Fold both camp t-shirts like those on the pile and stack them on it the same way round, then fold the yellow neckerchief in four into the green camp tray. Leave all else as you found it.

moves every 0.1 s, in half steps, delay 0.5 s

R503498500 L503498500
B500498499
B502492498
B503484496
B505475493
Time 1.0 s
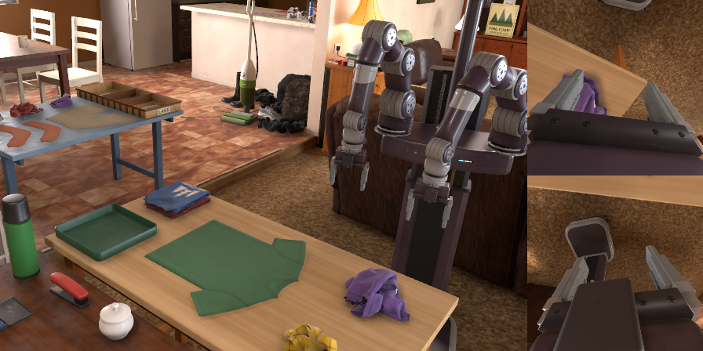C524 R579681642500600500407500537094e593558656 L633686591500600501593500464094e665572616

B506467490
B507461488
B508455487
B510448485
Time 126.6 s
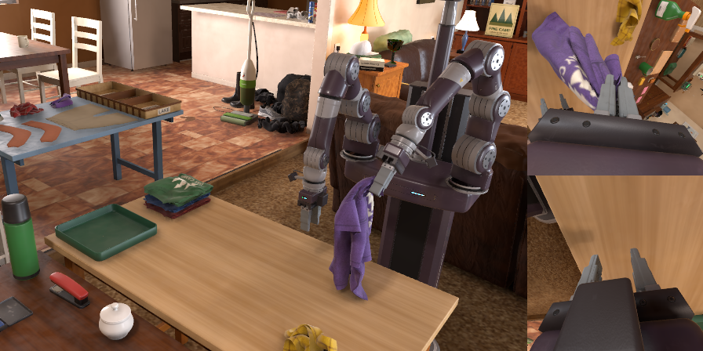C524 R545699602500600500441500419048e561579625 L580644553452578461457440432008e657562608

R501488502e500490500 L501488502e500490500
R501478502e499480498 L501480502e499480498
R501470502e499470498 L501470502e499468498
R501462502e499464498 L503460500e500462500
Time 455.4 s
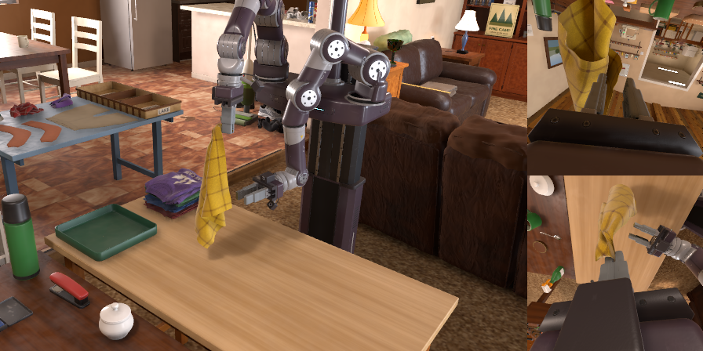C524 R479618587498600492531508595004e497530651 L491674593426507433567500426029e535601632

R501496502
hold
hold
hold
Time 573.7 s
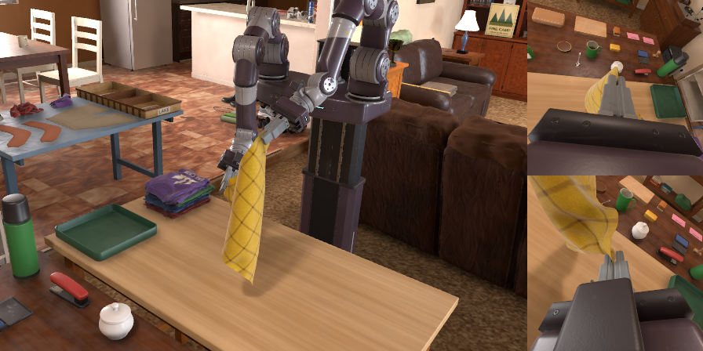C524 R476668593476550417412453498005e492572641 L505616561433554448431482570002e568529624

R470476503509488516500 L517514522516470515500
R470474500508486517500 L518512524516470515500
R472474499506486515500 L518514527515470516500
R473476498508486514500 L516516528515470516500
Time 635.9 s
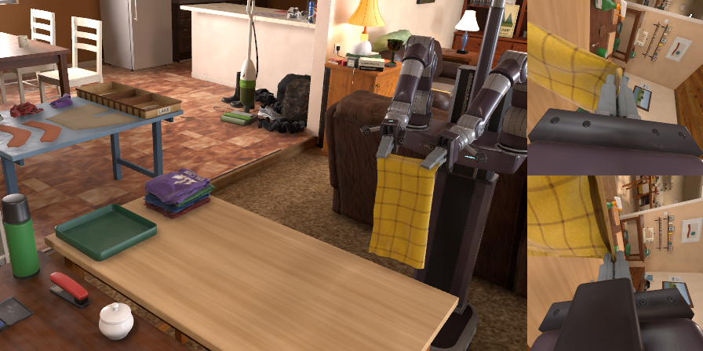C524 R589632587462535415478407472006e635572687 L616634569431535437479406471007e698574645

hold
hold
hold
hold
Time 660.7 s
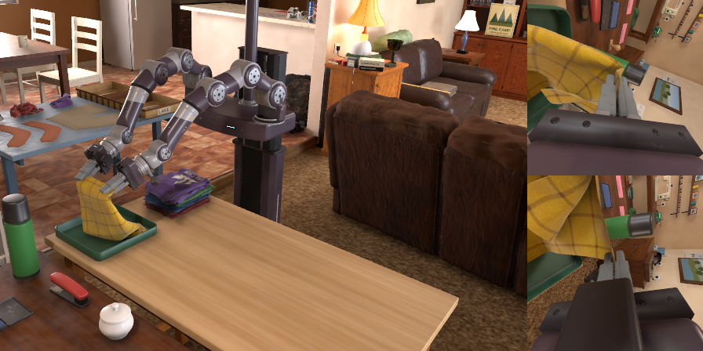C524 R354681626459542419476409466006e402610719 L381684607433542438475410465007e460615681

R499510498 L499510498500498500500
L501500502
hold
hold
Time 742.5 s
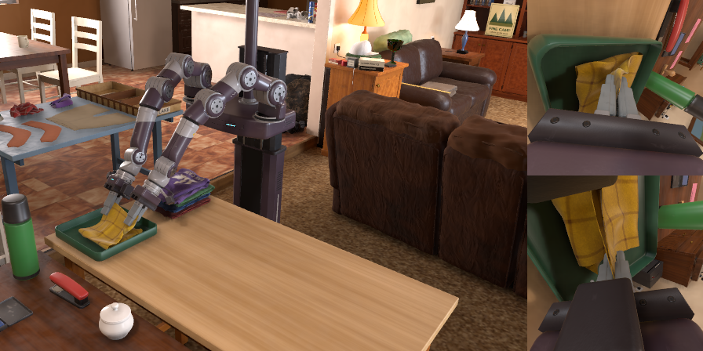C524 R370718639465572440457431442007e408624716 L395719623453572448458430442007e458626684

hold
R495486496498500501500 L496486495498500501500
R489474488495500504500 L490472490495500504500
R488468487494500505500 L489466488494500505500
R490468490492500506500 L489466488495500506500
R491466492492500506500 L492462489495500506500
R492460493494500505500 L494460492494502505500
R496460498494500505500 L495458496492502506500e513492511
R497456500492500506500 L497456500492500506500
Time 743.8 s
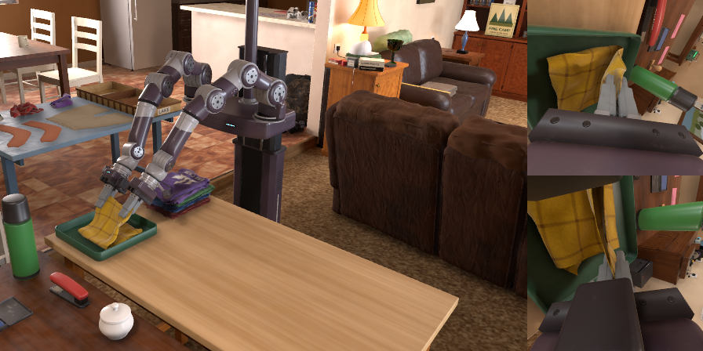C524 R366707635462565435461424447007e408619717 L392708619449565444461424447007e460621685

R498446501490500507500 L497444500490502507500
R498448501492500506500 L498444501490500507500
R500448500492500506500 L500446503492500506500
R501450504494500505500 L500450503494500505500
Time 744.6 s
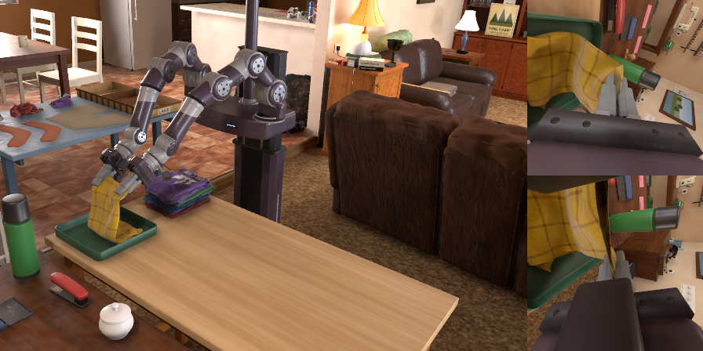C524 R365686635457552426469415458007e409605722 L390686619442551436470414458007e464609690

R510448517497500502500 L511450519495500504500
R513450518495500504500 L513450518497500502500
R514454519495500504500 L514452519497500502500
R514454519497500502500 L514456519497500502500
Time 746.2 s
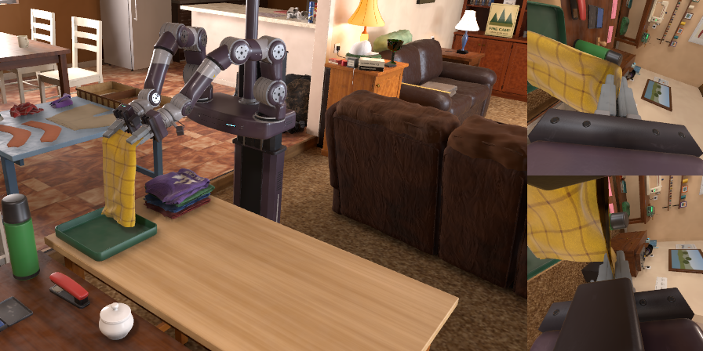C524 R374649649454540421476408468007e419577740 L399649633439540432476408468007e478582705

R518496524 L518496524498500501500
R519498526498498501500 L519498526498500501500
R519498526 L519500526498500501500
R519498526498500501500 L519500526498500501500
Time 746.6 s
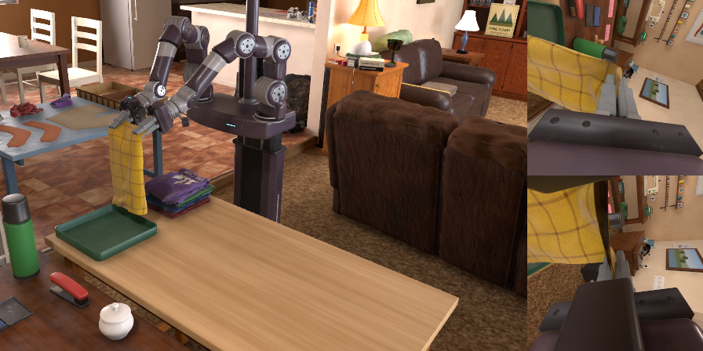C524 R378644655453538420477408469007e422572746 L403643638438538431477408469007e483578710

R519498526 L519500526498500501500
R519500526498500501500 L519500526498500501500
R521500525497500502500 L519500526
R519500523 L518500524498500501500
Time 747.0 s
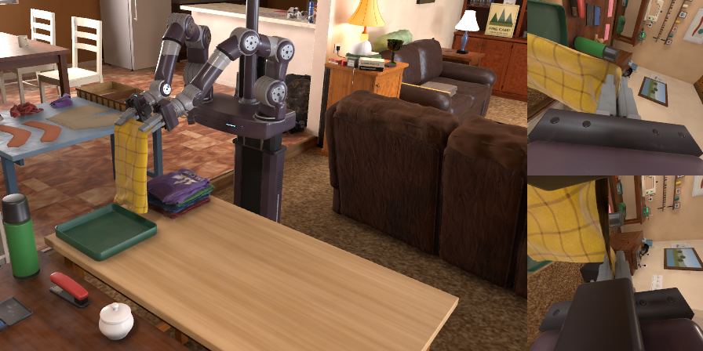C524 R382643660453537420478407470007e424570750 L407643643438537431478407470007e486576713

R512500516 L511500514
L504500505
hold
R500500500
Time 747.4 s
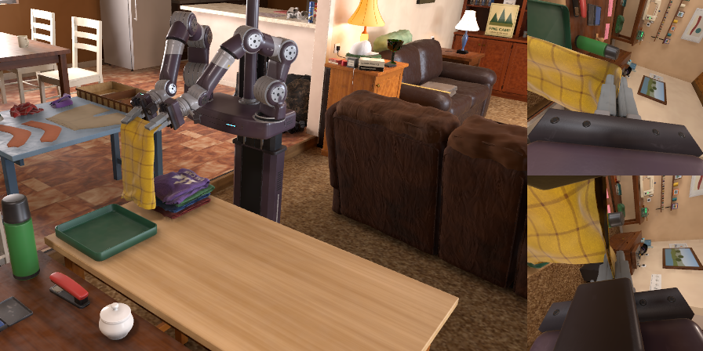C524 R386643666453536419478407471007e426569753 L411643649437536431479407471007e489575716

hold
hold
hold
hold
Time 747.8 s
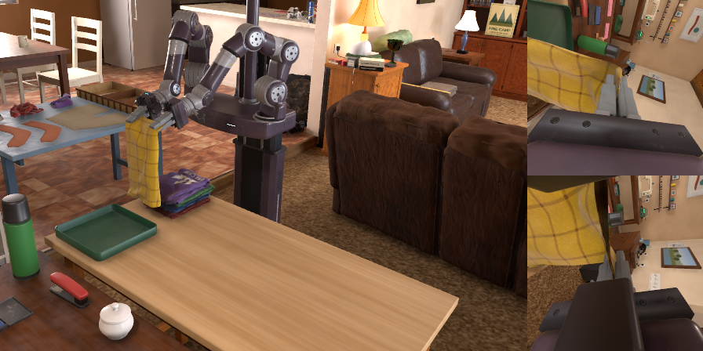C524 R388643669453535419479406472007e427568755 L413643652437535430479406472007e490573717

hold
hold
hold
hold
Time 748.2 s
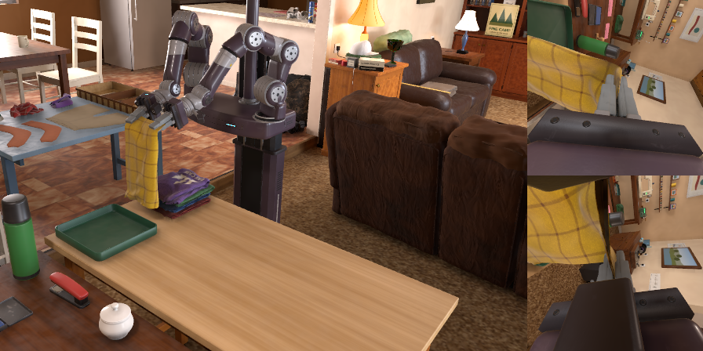C524 R388644669453535419479406472007e427568755 L413643652437535430479406472007e490573717

hold
hold
hold
hold
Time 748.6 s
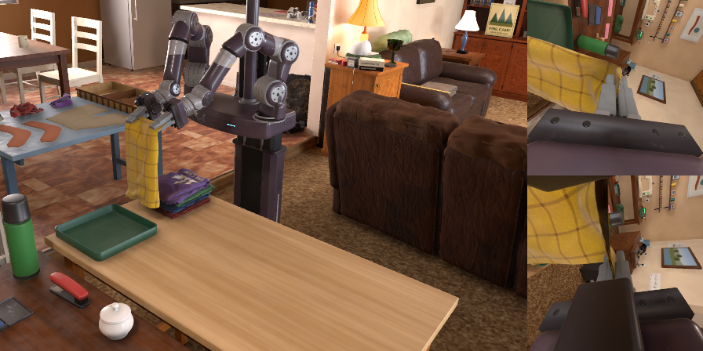C524 R388644669453535419479406472007e427568755 L413643652437535430479406472007e490573717

hold
hold
R504508505 L504508505e492498496
R506516508501500502500e501502494 L505516506e487498492
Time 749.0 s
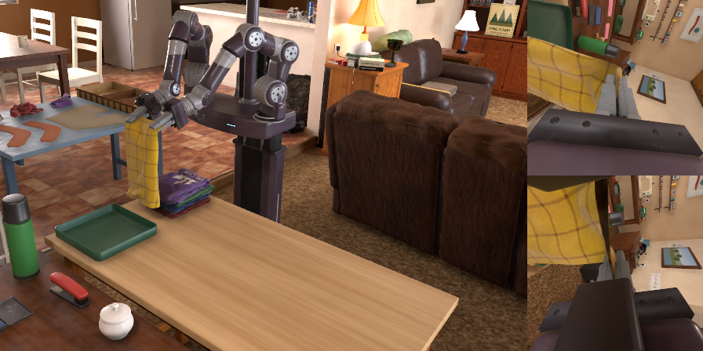C524 R388644669453535419479406472007e427568755 L413643652437535430479406472007e490573717

R505520506 L504520505e486500491
R504522505e499508496 L504520505e486504491
R504520502502498499500 L504520502502500499500e486504491
R503520500 L501520502e486506491
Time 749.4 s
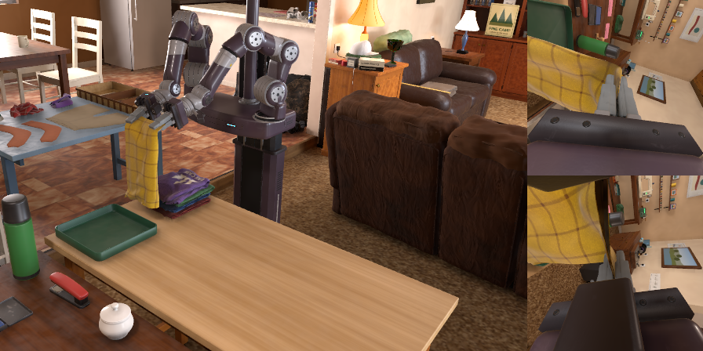C524 R388644669453535419479406472007e427568755 L413643652437535430479406472007e490573717

R500522500 L499520498e483508487
R499522498502500499500e498510494 L498522497502500499500e481508487
R496520495 L496520495e482508486
R494516495 L495516494502500499500e482508486
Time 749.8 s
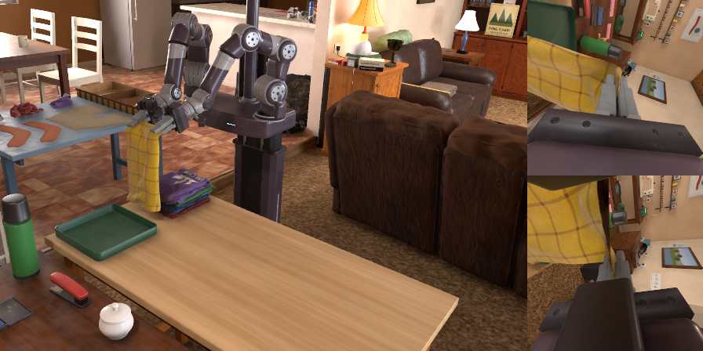C524 R389648670453535419479406471007e426571753 L414648653437535430479406472007e487573716

R491512492502500499500e496506495 L493512490e482506486
R489510486 L491508487502500499500e484506485
R487508482502500499500 L488508484
R486504481 L485506479
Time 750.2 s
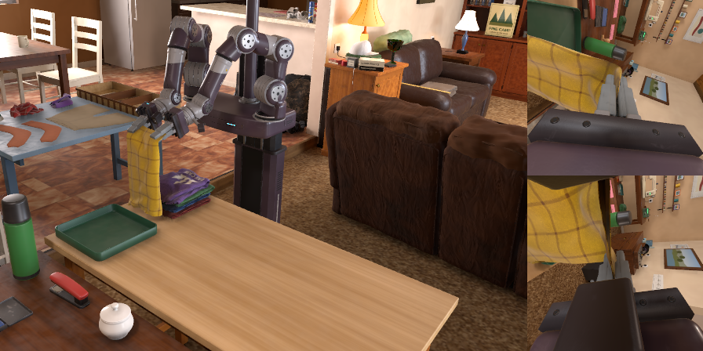C524 R389654669453537420479407470007e425575750 L413653652438537431478407470007e482575712

R486506481 L485506479502500499500
R486508481502500499500 L485506479
R485508479 L485508479
R485508479 L486508478
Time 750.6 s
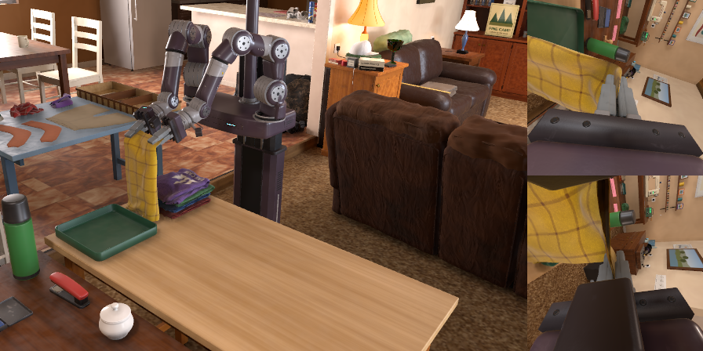C524 R387657666454538420478408469007e424577748 L411656650438538431477408469007e479576710

R485510479502500499500 L485508479502500499500
R485510479 L485510479
R485510479 L485512479
R485512479 L486512481
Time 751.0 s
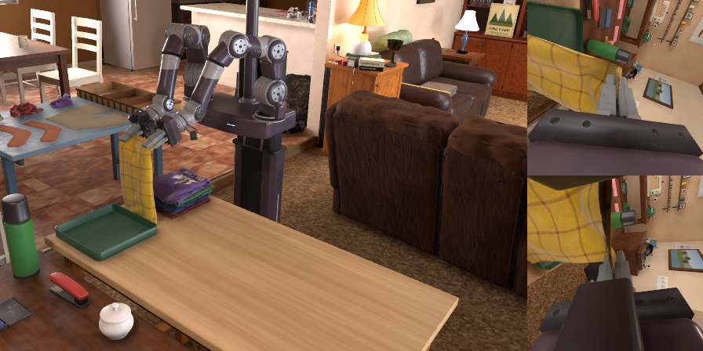C524 R383659661454539420477408468007e422579744 L407658644438539432477408468007e476579706

R484516482 L486514481
R485518483 L486516481500500500500
R487518482 L486520481
R487518482 L488520484
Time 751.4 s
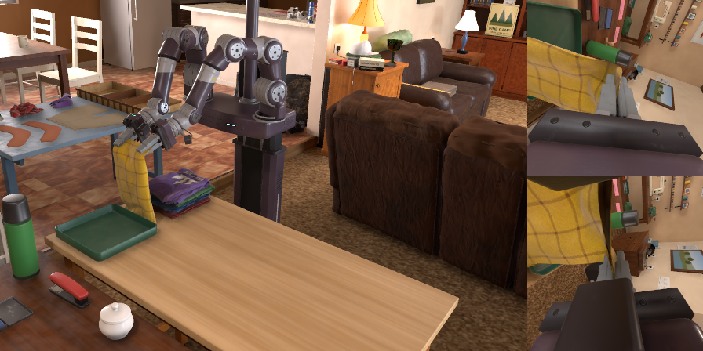C524 R379661656454540421477409467007e420582740 L404661639439540432476409467007e473582703

R493512490 L494512492
hold
hold
hold
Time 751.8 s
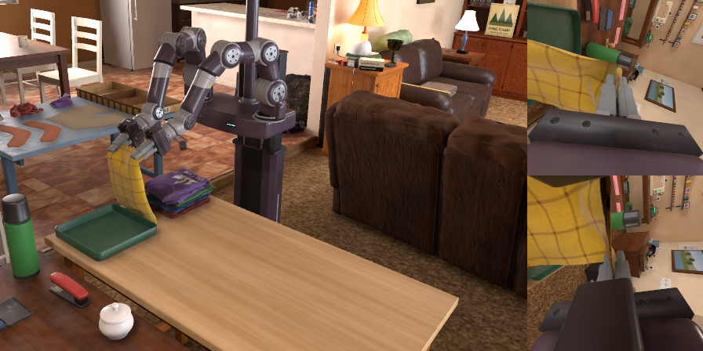C524 R375665651454540421477409467007e417587736 L400664634439540432476409467007e470586699

R500500500 L500500500
R494510492 L493510490
R488520484 L488520484
R486526481 L486524481
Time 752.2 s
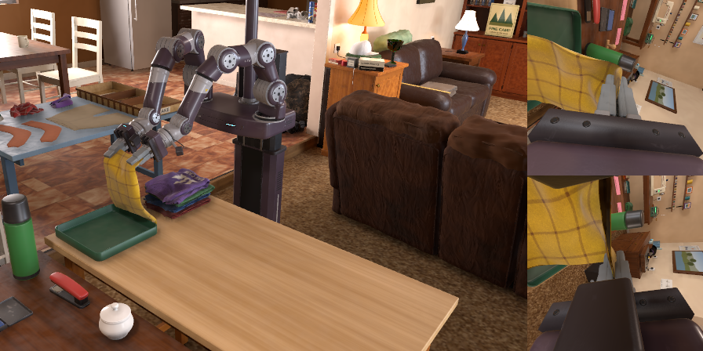C524 R373668648454540421477409467007e416590734 L398668631439540432476409467007e468590697

R487526482 L486524481
R488526484 L487524482
R487526485 L488524484
R485524483 L488524484
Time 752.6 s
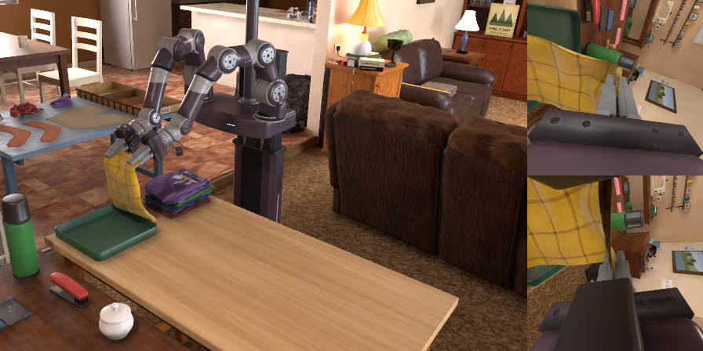C524 R373669648454540421477409467007e415591733 L397668631439540432476409467007e468591696

R487524482 L487524482
R487524482 L486524481
R486522481 L487524479
R486524481 L487522479
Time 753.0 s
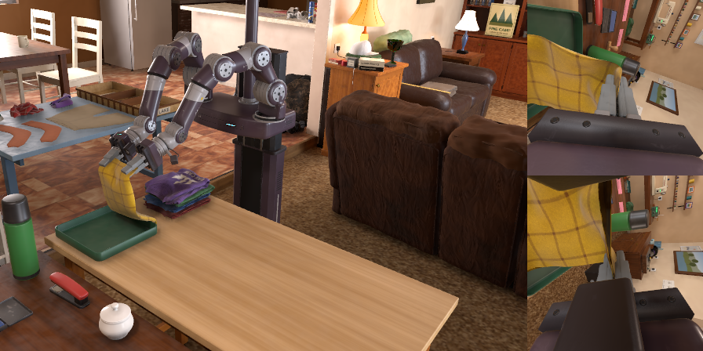C524 R369676643454540421477409467007e412600728 L394675625439540432476409467007e464599692

R487524482 L487524482
R487524482 L487524482
R484524482 L486524481
R484522482 L486524481
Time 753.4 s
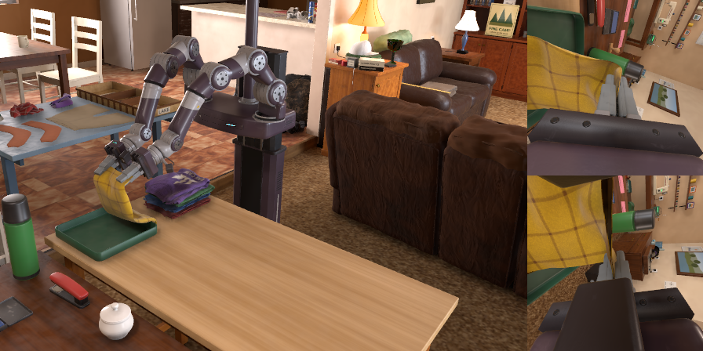C524 R366682638454540421477409467007e410607725 L390681621439541432476409467007e461606689

R486522481 L486522481
R487520482 L486518481
R487518482 L487518482
R487514482500500500500 L487514482
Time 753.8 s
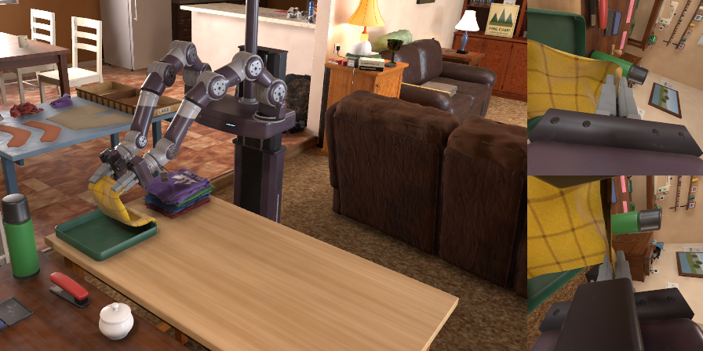C524 R363687634454540421477409467007e409613722 L387686617439540432476409467007e460612687

R487514482 L487512482
R487512482 L487510482
R487510482 L487510482
R487508482 L487508482
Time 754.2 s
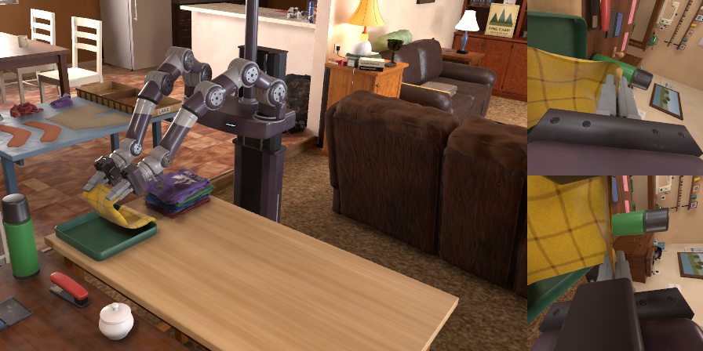C524 R359692629454540421477409467007e407621720 L384692612439541432476409467007e458620684

R485508483 L489508481
R485506483 L489506481
R489504486 L489504486
R494500492 L495500494
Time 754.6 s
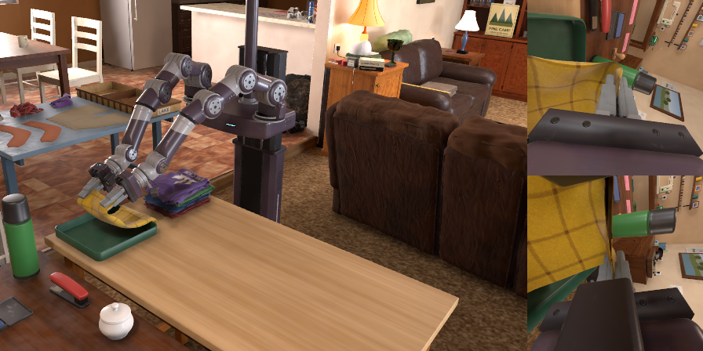C524 R355696624454541421476409467007e405630718 L380696607438541432476409467007e456629681

L500496500
hold
hold
hold
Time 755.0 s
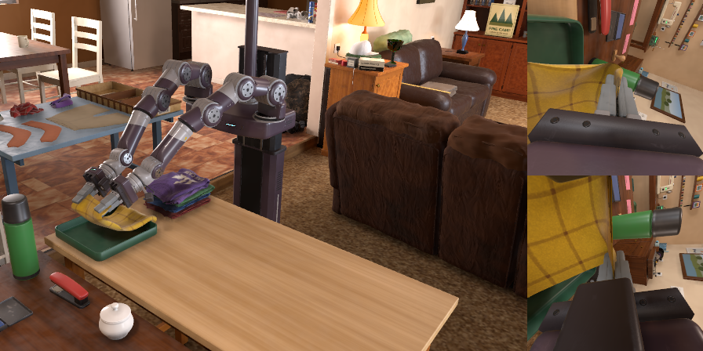C524 R352698620454541421476409467007e404635717 L377698603439541432476409467007e456635680

hold
hold
hold
hold
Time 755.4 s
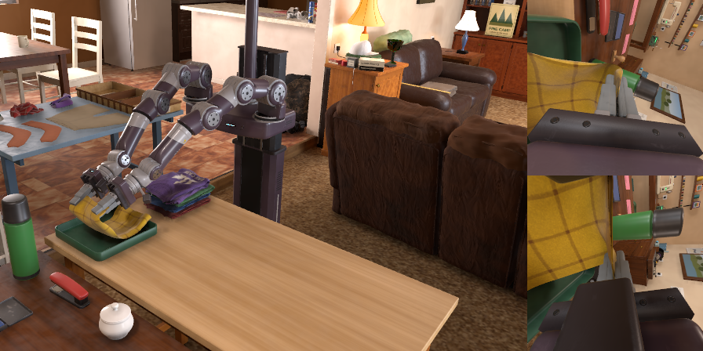C524 R351699618454541421476409467007e403637717 L376698601438540432476409467007e456637680

hold
R499498498498500501500 L500498497498500501500
R495498494495500504500 L497498492495500504500
R495500494495500504500 L494500492495500504500
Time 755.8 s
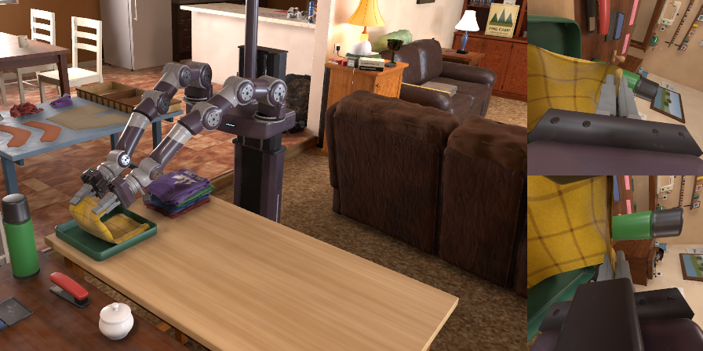C524 R351699618454540421476409467007e403637717 L376698601438540432476409467007e456637680

R494498492495500504500 L494498492495500504500
R494498492494500505500 L494498492494500505500
R495498494494500505500 L497498492494500505500
R495498494495500504500 L497498492494500505500
R495498494495500504500 L495498494494500505500
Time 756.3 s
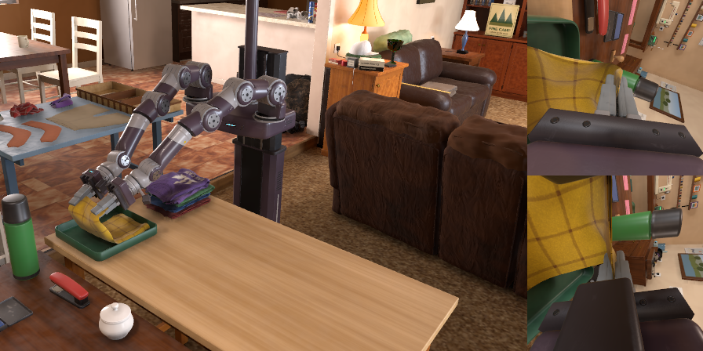C524 R351699617454539420477408468007e403640717 L375698600438539432477408468007e456639679

R494498492494500505500 L496498495495500504500
R496498495492500503500 L500496497497500502500
R500496500
R502494503498500501500
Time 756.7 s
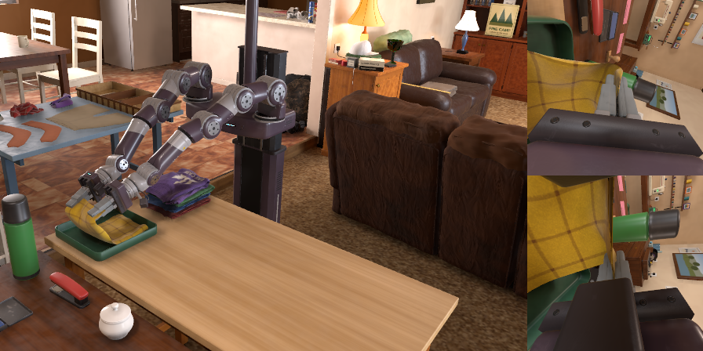C524 R349699615453534419480406472007e403646717 L374699598437534430480406472007e456646679

L504494505498500501500
hold
hold
hold
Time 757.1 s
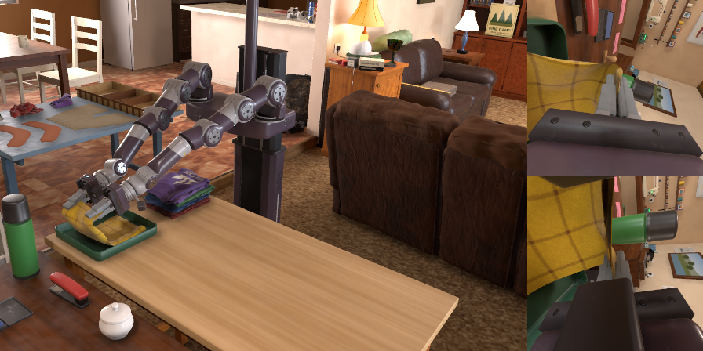C524 R347699612452530418482405476007e404655718 L372699596436531429482405475007e457653680

hold
R508498511502500499500 L508500507502500499500e492468493
R513500518505500496500 L513500515505500496500
R518500521506500495500 L517500520506500495500
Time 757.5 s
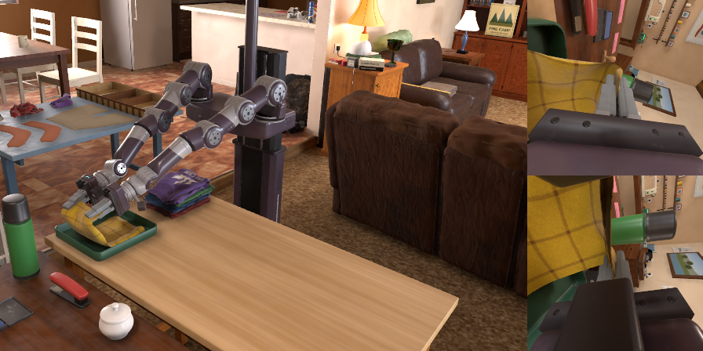C524 R347699612452530417483404476007e404656718 L372699596436530429482405476007e457654680

R518502524506500495500 L518500521506500495500
R517500523506500495500 L518502521506500495500
R517502523508500494500 L517500520506500495500
R517502523510500493500 L517500520508500494500
R517500523510500493500 L518502521510500493500
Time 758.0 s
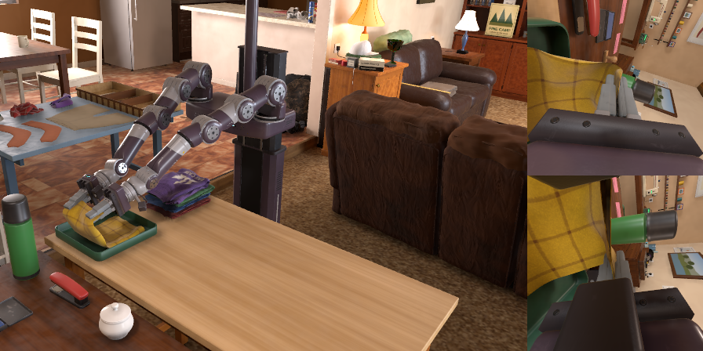C524 R348700613452531418482405475007e404651717 L373700597437532430481405474007e455646678

R518500524510500493500 L518502521510498493500
R516502525510502493500 L518502521510498493500
R516502525510502493500 L517502523510500493500
R518502524510500493500 L518502521508500491500
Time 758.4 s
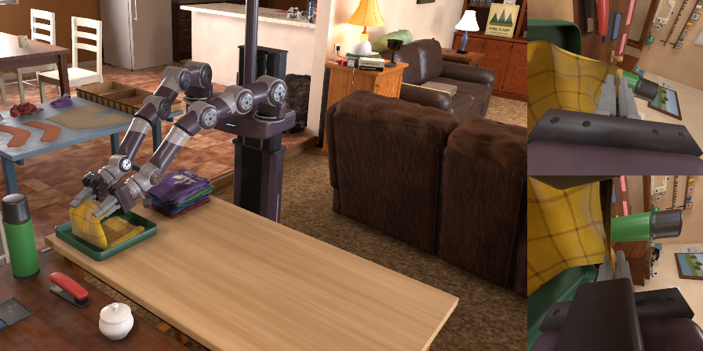C524 R352701618453537420478407470007e404642717 L376700601438537431478407470007e453634677

R519504523508500494500 L518504521507500492500e507490510
R518504524508500494500 L518506521508500494500e513500515
R517504523509500496500 L518506521508500494500
R518506521508500497500 L517506520506500495500
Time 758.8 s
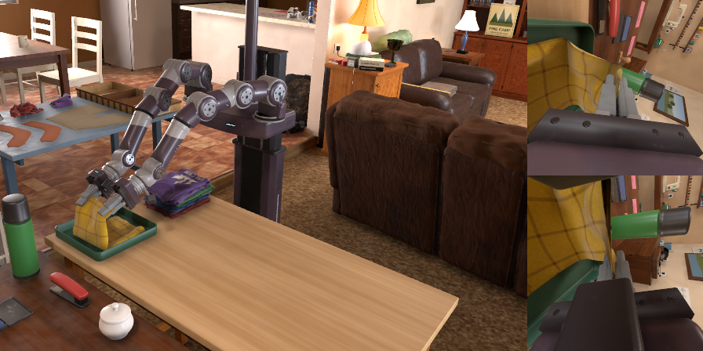C524 R355701622455545423473411464007e405633717 L380701605440545434474411463007e452626677

R518512521506500495500 L518512521506498495500
R515510521506500495500 L517512520506498495500
R515508521508502494500 L516510518505500494500
R517510520508502494500 L517512520507500492500
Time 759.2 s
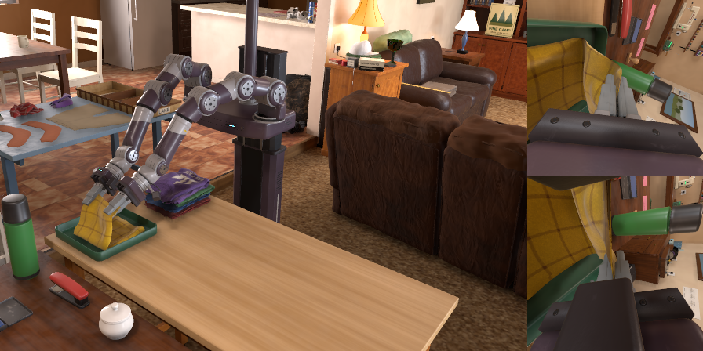C524 R359703628457552426469415458007e406626718 L384703611443553437469415457007e454622679

R517512520506500495500 L517512520508500494500
R517514523506500495500 L517514520506500495500
R515514521506500495500 L516516518506500495500
R514516519509500496500 L516516518508500494500
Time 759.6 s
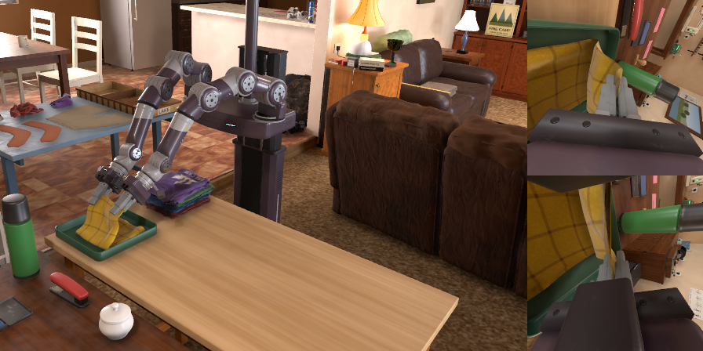C524 R363705632459557429467418454007e407624718 L387705614445557439467418453007e454620680

R515516517509500496500 L515516517508498494500
R515514517506500495500 L513516515506498495500
R512514516506500495500 L512516516505500494500
R512514516506500495500 L512516516505500494500
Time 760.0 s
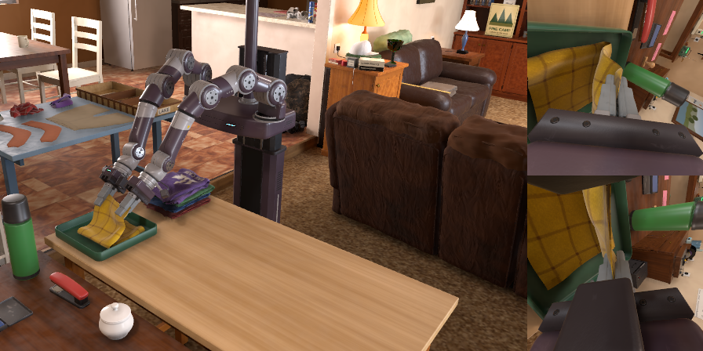C524 R366708636461562432463422450007e408621719 L390708618447562442463422449007e454618680

R511516514506502495500 L511516514506500495500
R509516513506502495500 L509516513506500495500
R509516513506500495500 L510516510506500495500
R508514514506500495500 L508514511506500495500
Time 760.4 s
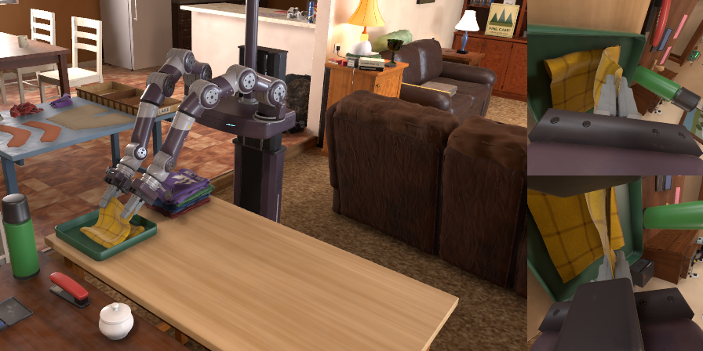C524 R369712639463567436461426445007e408621718 L393712622450568445461426445007e454617681

R504508509 L506508508
hold
hold
hold
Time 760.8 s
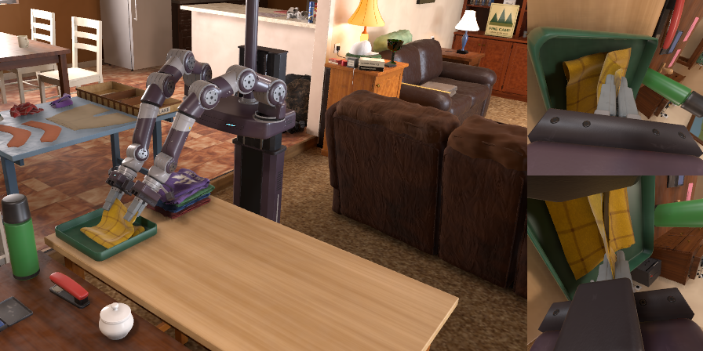C524 R371716642465572440458430442007e409621718 L395716625453572449458431442007e454618681

hold
hold
hold
hold
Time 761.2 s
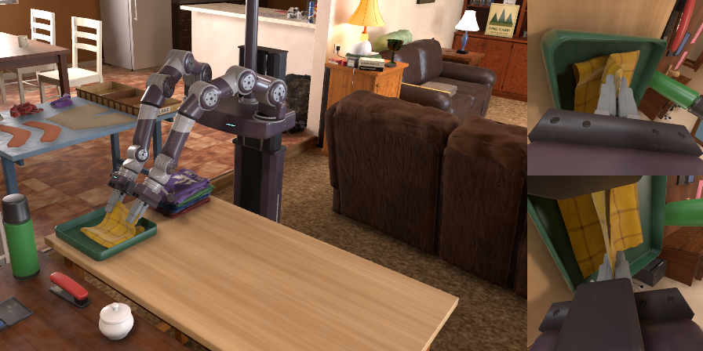C524 R372718644466574442456433440007e409621718 L396719626455574451456433440007e454619681

hold
R502504503 L502506503498500501500
R502512503498500501500 L504514505
R504516505 L504516505496500501500
R504516505497498502500 L504514505
R504514505 L508514507497500502500
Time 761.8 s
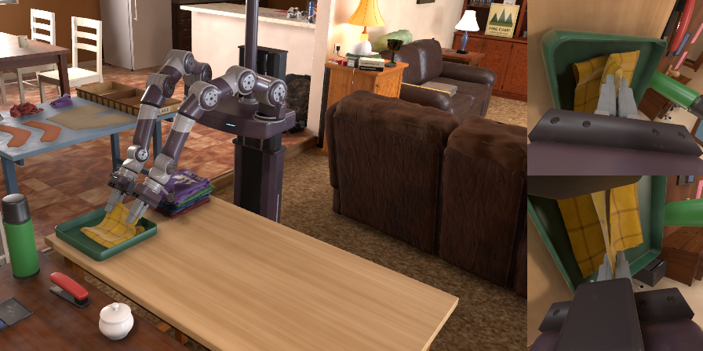C524 R372718644466574442456433440007e408621718 L396719626455574451456433440007e454619681

R506514508498500501500 L508512507
R505506504
R502502503498500501500 L502502503
hold
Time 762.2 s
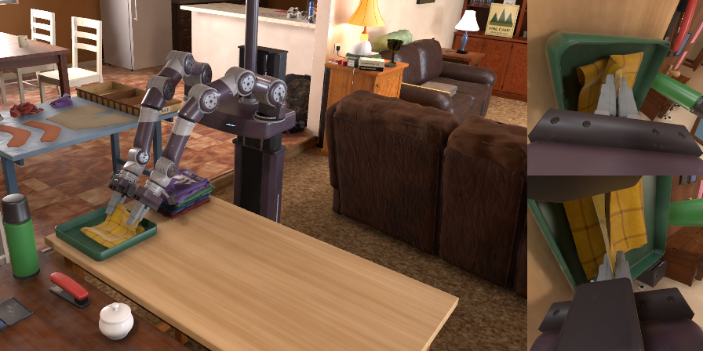C524 R372721644466573441457432441007e409625718 L397722627454573449457432441007e453622681

L501498502
hold
hold
R496486495498500501500 L496488495498500501500
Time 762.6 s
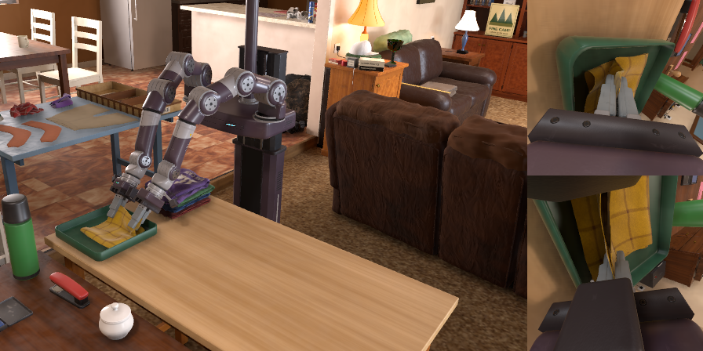C524 R373724645465572440458431441007e409627718 L398724628454572448457431442007e453624681

R492476489497500502500 L492478489495500504500
R489474486495500504500 L489472486495500504500
R491476487494500502500 L489472486497500502500
R491474487494500502500 L489474486498500504500
R489474486497500502500 L489474486496500505500
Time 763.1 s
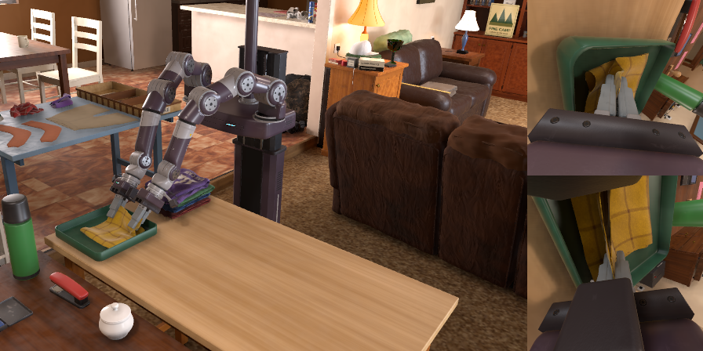C524 R373724645465572440458431441007e409627718 L397724628454572448457431442007e453624681

R488474484495500504500 L489474486495500504500
R489474486495500504500 L489474486495502504500
R489474486495500504500 L489474486494502505500
R489474486494500505500 L489474486494500505500
